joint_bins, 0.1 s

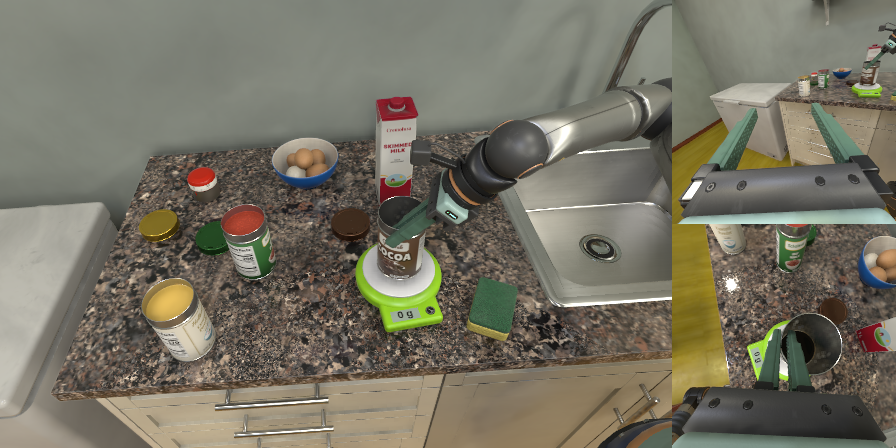R joints -15 95 28 131 -104 71 48, 429 -347 151, 59 -1 -81, -2 -100 0, 8. L joints -18 42 55 123 118 -68 136, 371 342 238, 72 -69 -7, -69 -72 -7, 80. Torso joints 353. Camera 381 101 648, 21 -66 -72, -97 -24 -6

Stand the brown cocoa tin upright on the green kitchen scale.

127 127 127 129 126 128 129 2 128 128 128 128 128 128 128 255 128
